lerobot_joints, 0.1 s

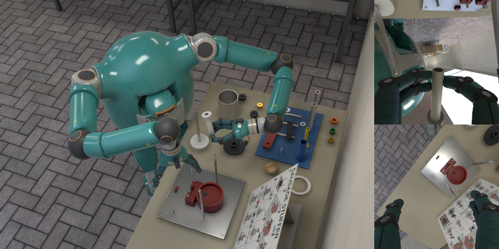R joints 106 41 -58 80 96 -109 -25, 502 -66 303, 0 0 -100, 0 100 0, 126, tips 0 -75 146, 12 74 147, -12 74 147. L joints 43 69 -36 108 -28 72 -13, 330 126 216, -40 -90 -17, 86 -43 26, 15, tips 0 18 129, 12 -14 130, -12 -14 130. Torso joints 466. Base. Camera 1247 -220 1463, -61 18 -77, 38 92 -10
{"right_j1.pos": 105.7, "right_j2.pos": 40.6, "right_j3.pos": -57.7, "right_j4.pos": 80.4, "right_j5.pos": 95.8, "right_j6.pos": -108.9, "right_j7.pos": -25.3, "right_grip.pos": 100, "right_thumb_x.pos": 0.0, "right_thumb_y.pos": -74.9, "right_thumb_z.pos": 145.6, "right_index_x.pos": 11.5, "right_index_y.pos": 73.6, "right_index_z.pos": 146.7, "right_middle_x.pos": -11.5, "right_middle_y.pos": 73.6, "right_middle_z.pos": 146.7, "left_j1.pos": 43.4, "left_j2.pos": 68.7, "left_j3.pos": -36.1, "left_j4.pos": 107.7, "left_j5.pos": -28.1, "left_j6.pos": 72.5, "left_j7.pos": -12.6, "left_grip.pos": 12, "left_thumb_x.pos": 0.0, "left_thumb_y.pos": 17.9, "left_thumb_z.pos": 129.2, "left_index_x.pos": 11.5, "left_index_y.pos": -14.3, "left_index_z.pos": 130.2, "left_middle_x.pos": -11.5, "left_middle_y.pos": -14.3, "left_middle_z.pos": 130.3, "t1.pos": 465.6, "forward.pos": 0.0, "left.pos": 0.0, "turn_left.pos": 0.0}

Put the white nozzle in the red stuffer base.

{"right_j1.pos": 105.6, "right_j2.pos": 40.6, "right_j3.pos": -57.7, "right_j4.pos": 80.4, "right_j5.pos": 95.9, "right_j6.pos": -108.9, "right_j7.pos": -25.3, "right_grip.pos": 100, "right_thumb_x.pos": 0.0, "right_thumb_y.pos": -74.9, "right_thumb_z.pos": 145.6, "right_index_x.pos": 11.5, "right_index_y.pos": 73.6, "right_index_z.pos": 146.8, "right_middle_x.pos": -11.5, "right_middle_y.pos": 73.6, "right_middle_z.pos": 146.8, "left_j1.pos": 51.4, "left_j2.pos": 63.1, "left_j3.pos": -36.9, "left_j4.pos": 106.9, "left_j5.pos": -37.5, "left_j6.pos": 79.4, "left_j7.pos": -21.6, "left_grip.pos": 0, "left_thumb_x.pos": 0.0, "left_thumb_y.pos": 12.3, "left_thumb_z.pos": 126.1, "left_index_x.pos": 11.5, "left_index_y.pos": -9.8, "left_index_z.pos": 128.3, "left_middle_x.pos": -11.5, "left_middle_y.pos": -9.7, "left_middle_z.pos": 128.4, "t1.pos": 465.5, "forward.pos": -0.2, "left.pos": 0.0, "turn_left.pos": 0.0}
